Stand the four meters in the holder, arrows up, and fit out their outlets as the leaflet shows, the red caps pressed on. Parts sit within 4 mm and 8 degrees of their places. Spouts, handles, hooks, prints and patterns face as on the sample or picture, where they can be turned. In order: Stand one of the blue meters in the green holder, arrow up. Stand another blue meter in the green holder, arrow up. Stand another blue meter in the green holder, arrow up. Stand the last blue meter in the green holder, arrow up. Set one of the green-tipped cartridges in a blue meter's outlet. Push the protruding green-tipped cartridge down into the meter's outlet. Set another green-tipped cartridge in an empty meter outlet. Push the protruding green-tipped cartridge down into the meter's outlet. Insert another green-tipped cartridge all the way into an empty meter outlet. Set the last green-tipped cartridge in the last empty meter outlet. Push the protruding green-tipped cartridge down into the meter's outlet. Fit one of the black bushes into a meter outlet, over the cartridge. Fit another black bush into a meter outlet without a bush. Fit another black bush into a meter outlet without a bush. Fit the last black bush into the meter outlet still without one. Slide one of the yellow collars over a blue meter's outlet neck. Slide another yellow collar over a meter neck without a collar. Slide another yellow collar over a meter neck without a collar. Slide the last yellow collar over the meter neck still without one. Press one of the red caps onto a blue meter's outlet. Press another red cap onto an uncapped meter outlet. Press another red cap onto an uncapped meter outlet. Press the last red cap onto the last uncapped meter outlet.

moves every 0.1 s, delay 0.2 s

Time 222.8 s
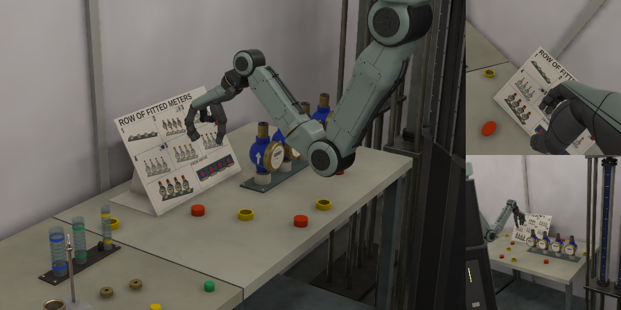C521 R482686751500600501410500543057t519519649i531594650m509595650r486549579e567677697

R458511468500500500500
R458510469
R458511469
R458512469
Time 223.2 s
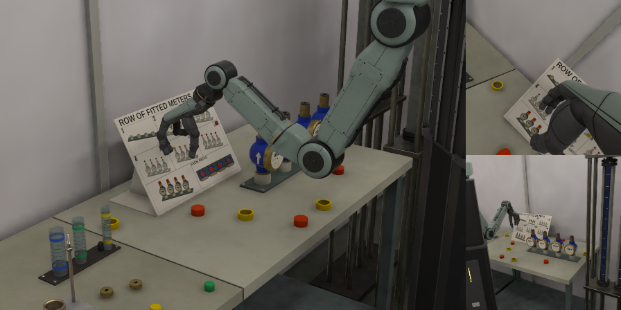C521 R463691737501600501410500544057t519519649i531594650m509595650r486549579e559675692

R459514470
R459516472
R459519474
R459524476499500501500
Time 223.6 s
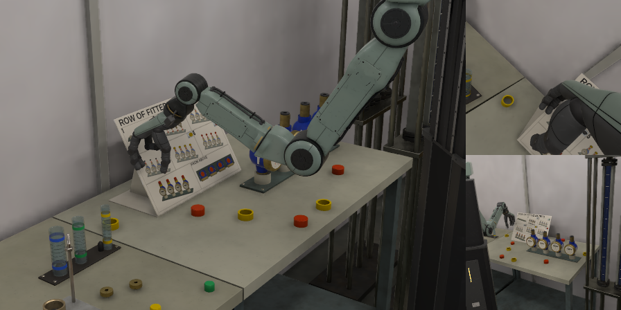C521 R445697723501600501410500544057t519519649i531594650m509595650r486549579e550672688

R461528480
R465532484499499502500
R470534488
R479532493500499501500
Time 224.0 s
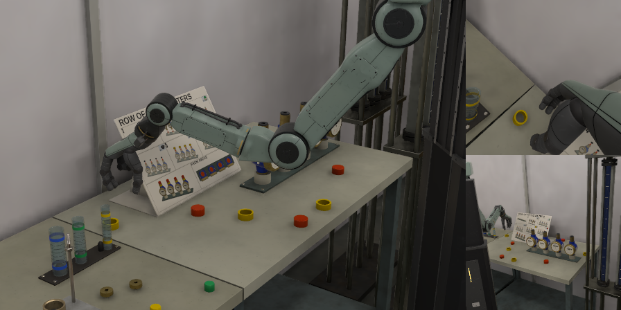C521 R427708712501600500410501544057t519519649i531594650m509595650r486549579e539666684

R488527497500499501500
R495516499
R499505501
hold
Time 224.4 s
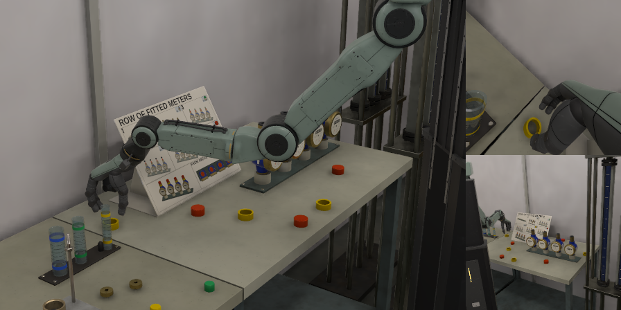C521 R419722709501600500409501542057t519519649i531594650m509595650r486549579e532660683

hold
hold
hold
hold
R501510500
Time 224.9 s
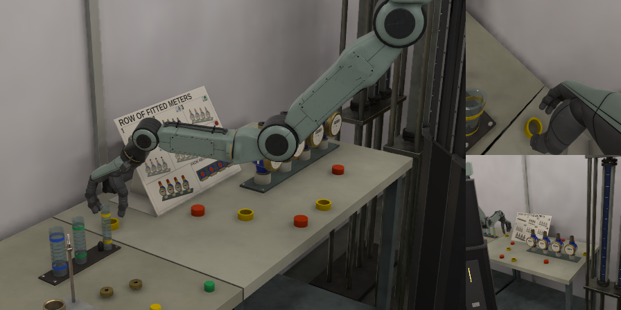C521 R419722709500600500409500542057t519519649i531594650m509595650r486549579e532660684

R502519500t501504500i500498500m500498500
R501521501t501507500i500495500m500495500
R500517501i500495500
R500509500t500504500i500495500m500495500
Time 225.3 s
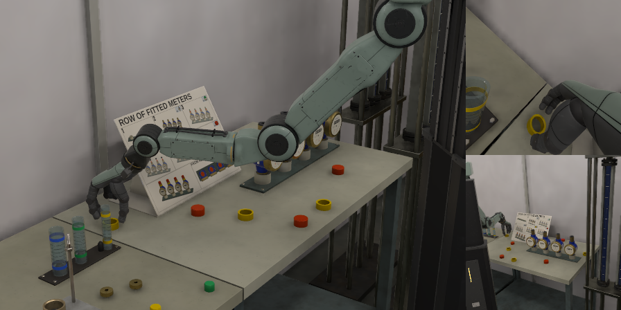C521 R419727709500600500409500542054t519521649i531593650m509594650r486549579e532660684

Rt500504500i500495500m500495500
Ri500495500m500495500
Rt500504500i500495500m500495500
Rt500499500i500499500m500495500
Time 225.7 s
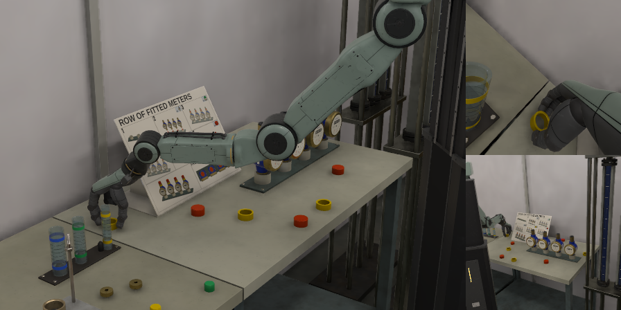C521 R419731709500600500409500542041t520527649i531586650m509587650r486549579e531660684

Rt500503499i500499499m500499499
Rt500508498i500497499m499498499r500500498
Rt501511498i499496499r500500496
Rt500507499i499497500
Ri499496500m500497499r500500497
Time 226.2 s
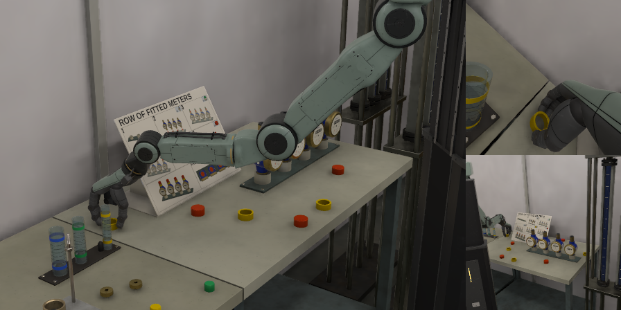C521 R419731709500600500409500542039t520527649i531584650m508585650r486549579e532660684

R500498500r500500497
R502488501t501507499r500501497
R504475502i500496499r500501497
R511466506t501508499r500501497
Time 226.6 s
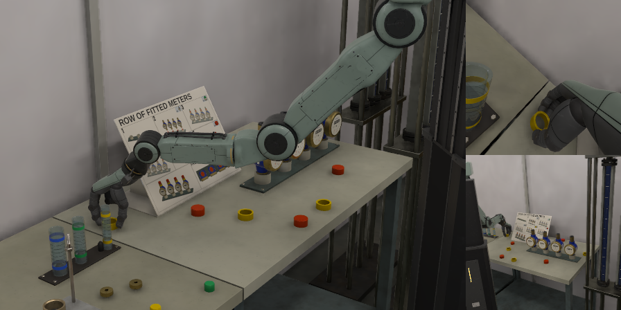C521 R419730709500600500409500542038t519528648i530584650m508585650r486549574e532660684

R518462511t501510499i500495499m500496499r500501497
R524460514t501509498i499495499r500501497
R527459517t501510498i499494499m500495499r500501497
R531462520500500499500r500501498
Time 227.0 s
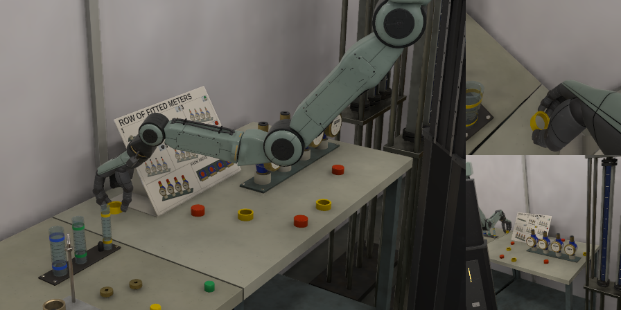C521 R424717712499600500409499542037t520528649i531584650m508585650r486550570e537664684

R535466523
R538472526
R539476528
R541481529
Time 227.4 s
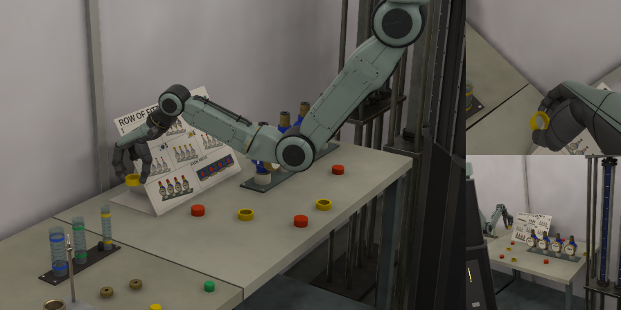C521 R437700720499600500410499543037t520528649i531584650m508584650r486551567e545669687

R542485531
R542488531
R543489531
R543490532
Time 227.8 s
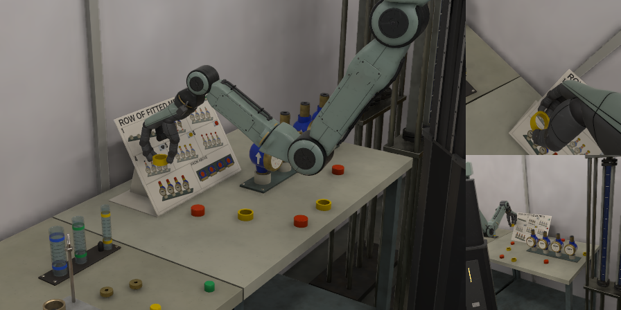C521 R455691733499600500409499543037t520528649i531584650m508584650r486551567e554673691

R543490532
R543490532
R543490532
R543490532
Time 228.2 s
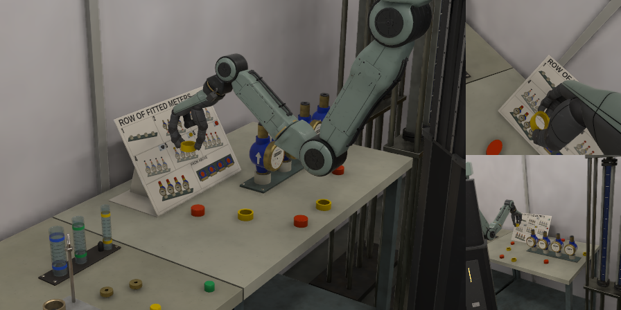C521 R474686747499600500409499542037t520528649i531584650m508584650r486551567e562675696

R543490532
R543490532
R543489532
R542489531
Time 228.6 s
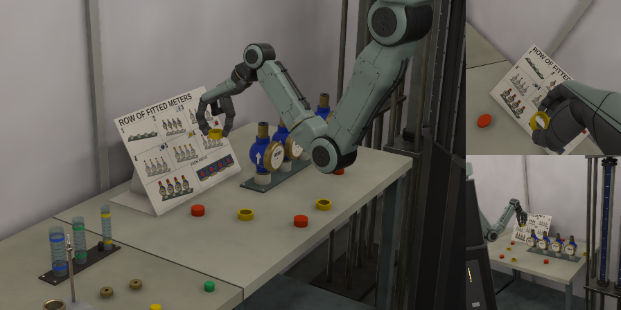C521 R493682761499600500409499542037t520528649i531584650m508584650r486551567e569676702

R542490531
R542492530
R540494529
R530502522
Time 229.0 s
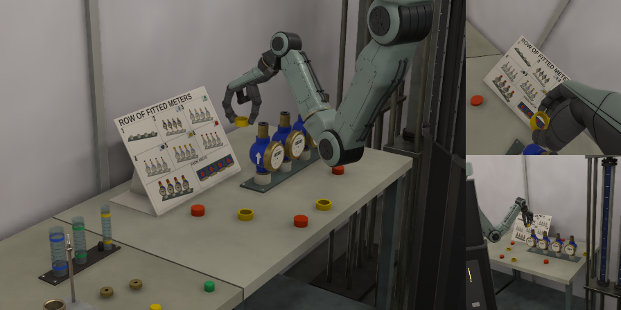C521 R512677775499600500409499542037t520528649i531584650m508584650r486551567e575675709

R518511513
R507511505
hold
hold
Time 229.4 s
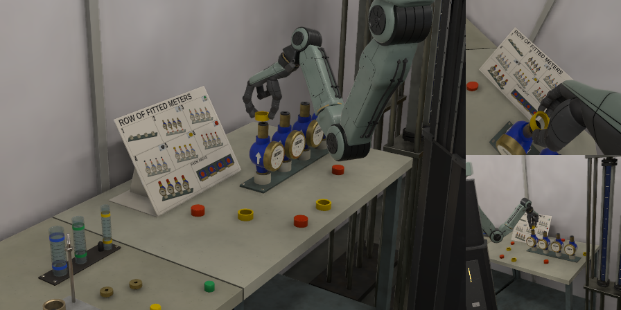C521 R526678785500600500409500542037t520528649i531584650m508584650r486551567e580674714

R500500500
hold
hold
hold
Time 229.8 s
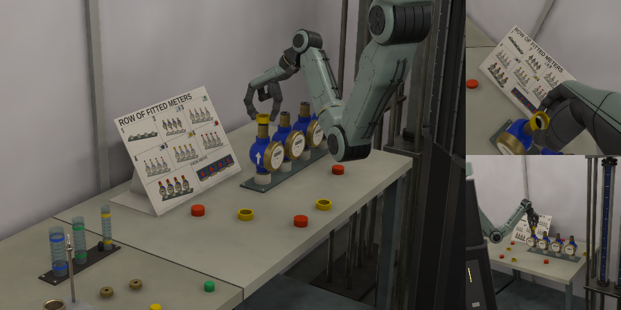C521 R526679785500600500409500542037t520528649i531584650m508584650r486551567e581674714

R500502498
R500504498
R500504499t500510498i499493498
R500505499
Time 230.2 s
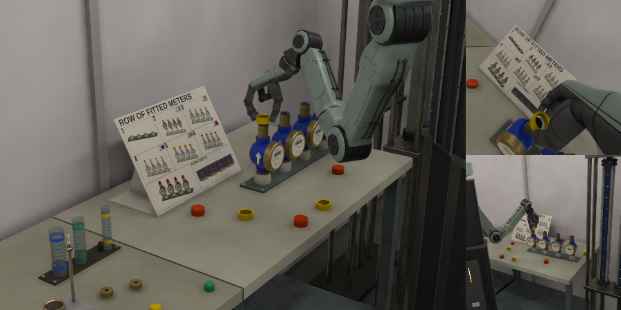C521 R527680785500600500409500543037t520528649i531584650m508584650r486551567e581674713

R500508500
R500511500
R500512500
R500513500
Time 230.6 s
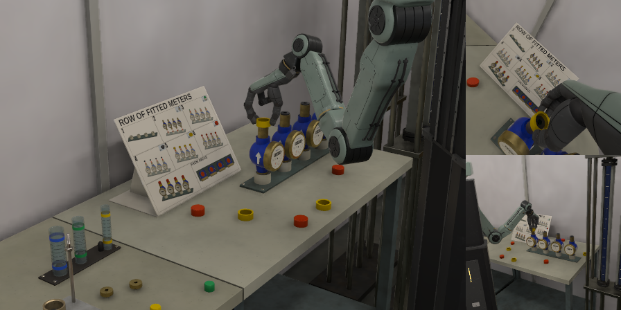C521 R526683785500600500409500542037t519528649i531584650m508584650r486551567e581675712

R500513500
R500512499t501508499i499496499m500497499
R500510500t500503500i500499500m500499500
R500508500t500499500i500501500m500501500
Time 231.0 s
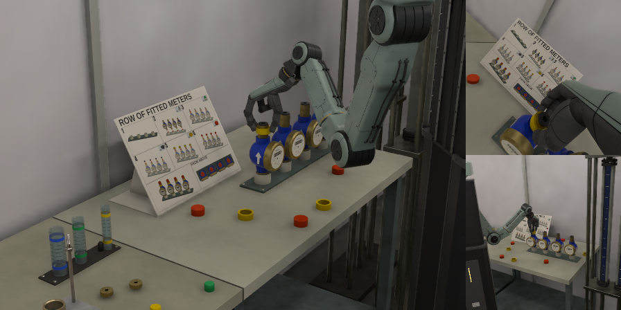C521 R526689785500600500409500542037t519528649i531584650m508584650r486551567e582676709

hold
Rt500499500i500501500m500501500
Ri500501500m500501500
Rt500497500i500503500m500503500
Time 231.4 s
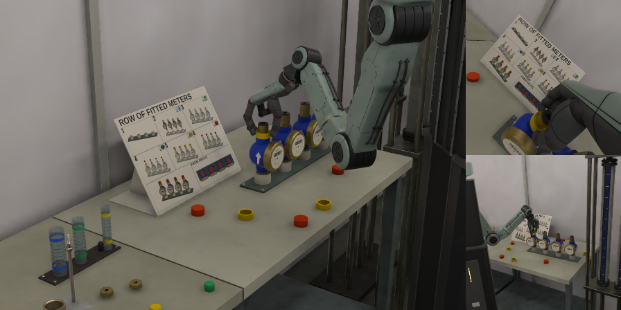C521 R526691785500600500409500543041t519526649i531585650m508586650r486551567e583677707

R500500500t500495500i500506500m500506500r500499503
Ri500505500r500499506
Rt501497500r500499506
Rr500499507
Rr500499506
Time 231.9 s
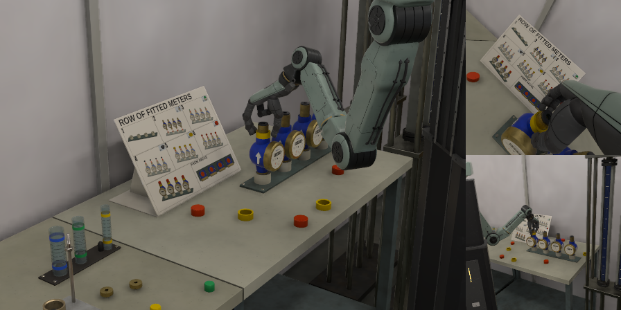C521 R526691785500600500409500543051t519521649i531591650m508591650r486550572e583677707

Rr500499505
hold
hold
R500487500
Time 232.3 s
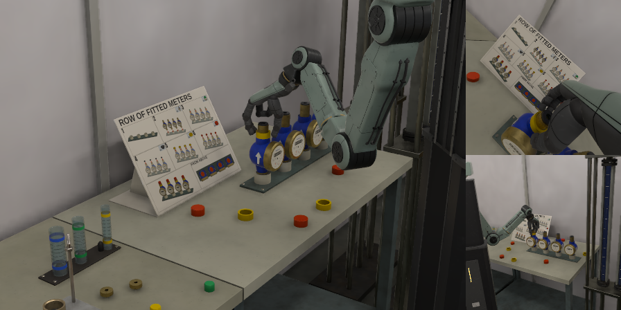C521 R526691785500600500409500543052t520521649i531591650m508592650r486549579e583677707

R499474499
R495465497500498500500
R490462493500495500500t500498500i500502500m500501500
R481476484500490500500t500497500i500503500m500502500
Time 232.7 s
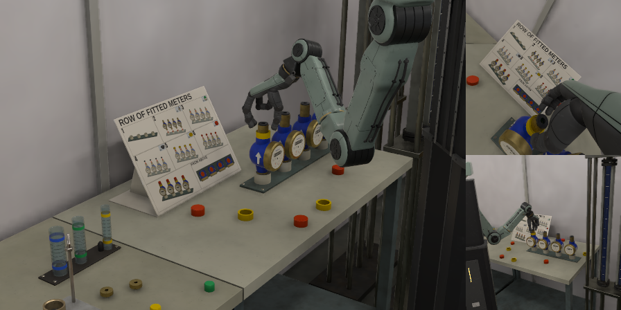C521 R526684784500600500409500542052t520521649i531591650m508592650r486549580e582676710

R474495473500486500500t500498500
R478512465500487500500
R487523461500489500500m500501500
R494529460499491500500
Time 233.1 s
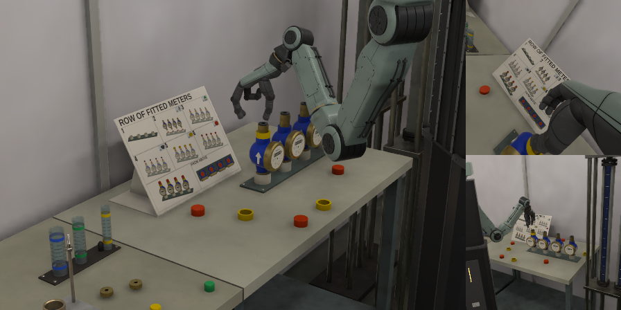C521 R517676776500600501404500527056t519518649i531594650m508594650r486549580e577673713

R496530461499492500500
R497531462499492501500
R497531462499493501500
R498532462499493500500
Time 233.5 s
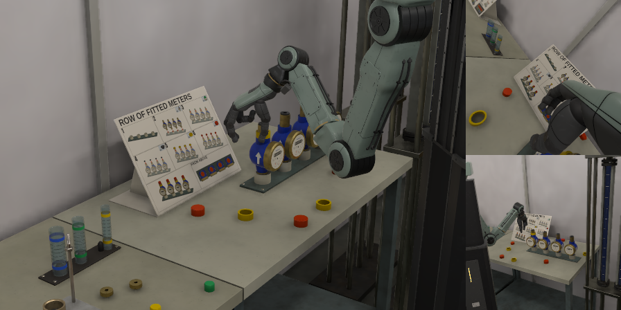C521 R514689758500600501401500513057t519518649i531594650m508594650r486549580e580679700

R498532462500493500500
R498531462500493500500
R498531463499493500500
R498532465499493500500
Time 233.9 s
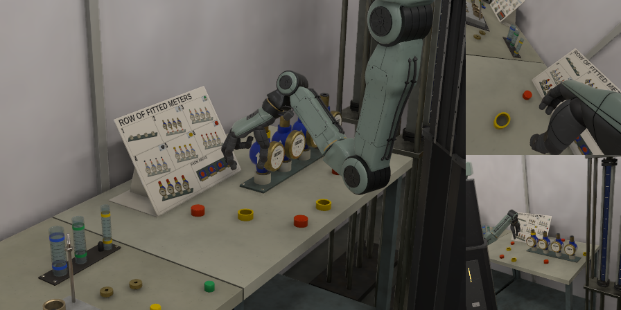C521 R513703741500600501400500502057t519518649i531594650m508594650r486549580e588684684

R498533468500494500500
R499529479500496501500
R500523490
R500512497
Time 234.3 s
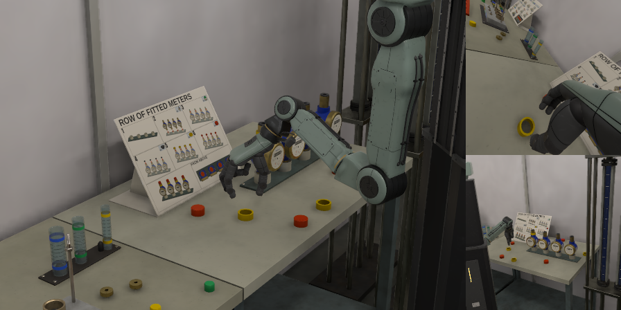C521 R512718726501600501400501492057t519518649i531594650m508594650r486549580e596685673

R500503499
R500500500
hold
hold
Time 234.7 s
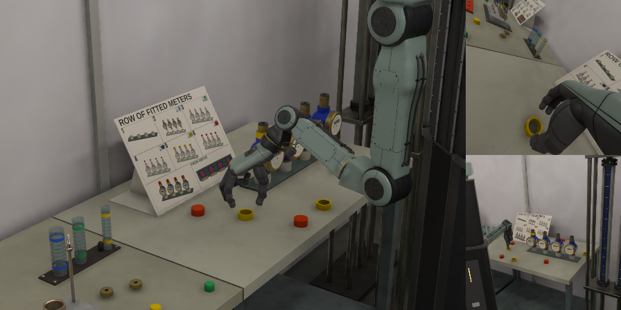C521 R512722725500600500400500492057t519518649i531594650m508594650r486549580e598685670

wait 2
R500509500
R500519500500499500500t500502500i500498500m500498500
R500520500t500505500i500495500m500495500
R500516500500500500500t500505500m500495500
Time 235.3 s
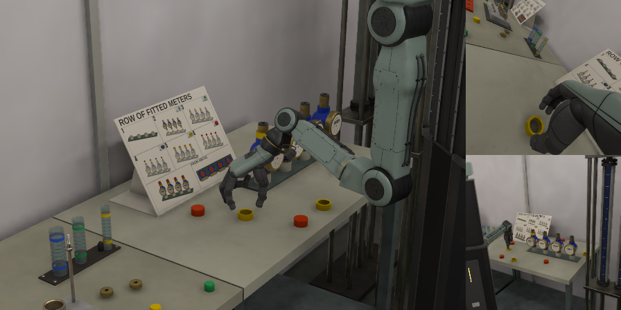C521 R512725724500600500400500492057t519518649i531594650m508594650r486549580e598685670

R500510500t500505500i500495500m500495500
Rt500504500i500495500m500495500
Rt500504500i500496500m500495500
Rt500504500i500496500m500495500
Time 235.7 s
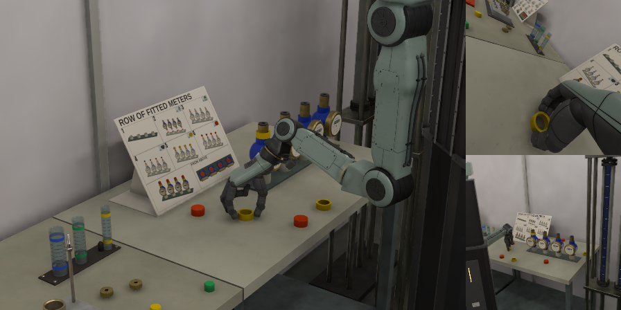C521 R512731725500600500400500491045t520524649i531588650m508588650r486549580e599685669

Rt500501500i500495500m500494500
Ri499500500m500499499
Rt500506499i500499500m500498499r500500499
Rt501511498i500498500m500498499r500500496
Rt501512498i500496499m500496499
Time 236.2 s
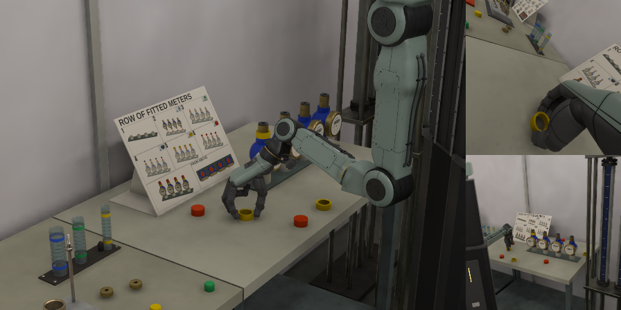C521 R512731725500600500400500491040t520525649i531584650m508583650r486549580e599685669

Rt500510498m500495498r500500496
R500498500t500511498i499494499m500493498r500500497
R501487502r500500497
R502474506500501500500r500501497
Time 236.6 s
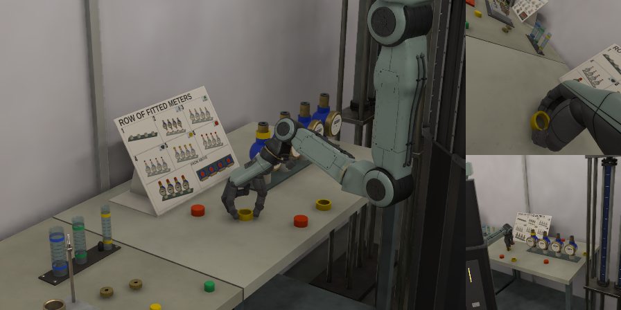C521 R512731725500600500400500491038t520528649i531585650m508584650r486549575e599685669

R505465516500503500500
R509462525501505499500r500501497
R511461531501507499500
R512460534501507500500r500501497
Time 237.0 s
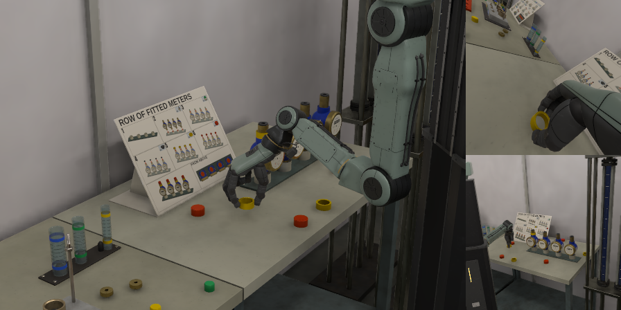C521 R513721728499600500400499493037t520527649i531584650m508583650r486550572e597685671

R512460535501507500500
R512461535501507499500
R512461535501507499500
R512461536501507499500
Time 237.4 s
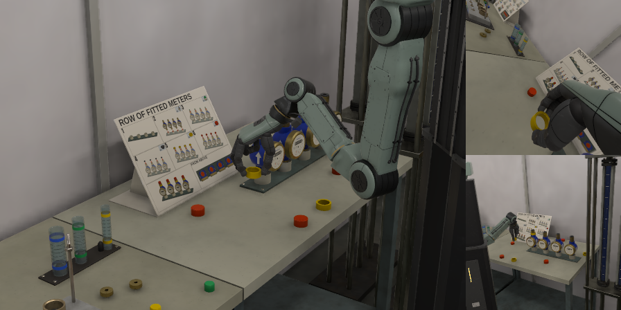C521 R519703743499600502400499504037t520527649i531584650m508583650r486551568e591684681

R513464538500507499500
R514467540500506499500
R515472542501505500500
R516476545500505500500
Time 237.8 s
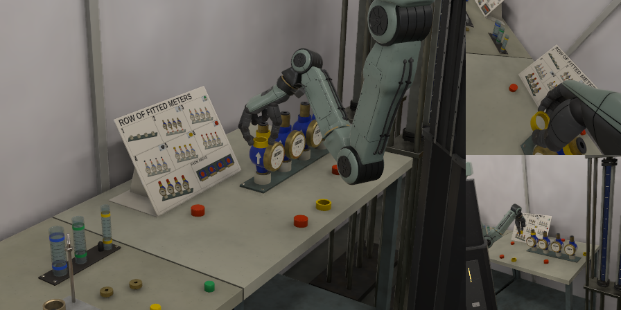C521 R524686759500600503401500515037t520527649i531584650m508583650r486551568e585681696

R518482547500504499500
R519488548500503500500
R519493549499503500500
R520497550499502500500
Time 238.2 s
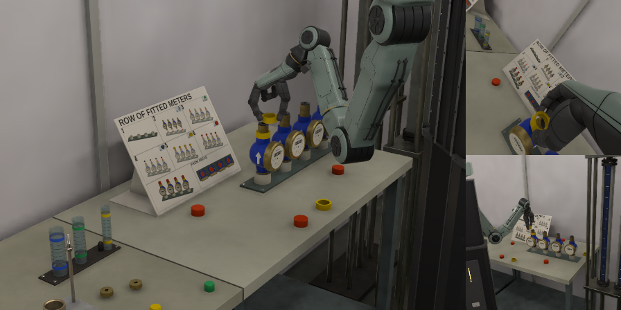C521 R532675779501600503402500522037t520527649i531584650m508583650r486551568e583674714

R519501548
R517505544500501500500
R512511531
R507515517500501500500
